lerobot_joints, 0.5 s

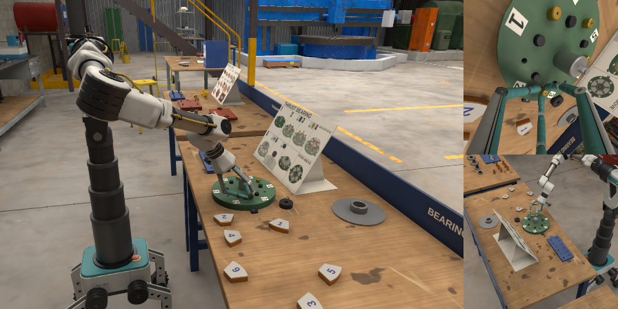R joints 44 85 -69 112 -128 41 -136, 495 -414 857, 55 -1 -84, 84 0 55, 11, tips 0 -6 198, 12 8 199, -11 8 199. Torso joints 417. Base. Camera 124 -1410 1434, 28 89 -37, 96 -29 1
{"j1.pos": 43.6, "j2.pos": 85.4, "j3.pos": -68.6, "j4.pos": 112.0, "j5.pos": -128.2, "j6.pos": 41.1, "j7.pos": -136.4, "grip.pos": 6, "thumb_x.pos": 0.0, "thumb_y.pos": -6.2, "thumb_z.pos": 197.6, "index_x.pos": 12.4, "index_y.pos": 8.0, "index_z.pos": 199.0, "middle_x.pos": -11.4, "middle_y.pos": 8.5, "middle_z.pos": 198.6, "t1.pos": 416.8, "forward.pos": 0.0, "left.pos": 0.0, "turn_left.pos": 0.0}

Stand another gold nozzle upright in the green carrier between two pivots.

{"j1.pos": 46.2, "j2.pos": 82.8, "j3.pos": -67.3, "j4.pos": 107.8, "j5.pos": -117.8, "j6.pos": 48.6, "j7.pos": -145.3, "grip.pos": 13, "thumb_x.pos": 0.0, "thumb_y.pos": -16.7, "thumb_z.pos": 197.6, "index_x.pos": 19.3, "index_y.pos": 11.4, "index_z.pos": 199.3, "middle_x.pos": -18.0, "middle_y.pos": 12.2, "middle_z.pos": 198.8, "t1.pos": 416.8, "forward.pos": 0.1, "left.pos": 0.1, "turn_left.pos": 0.0}
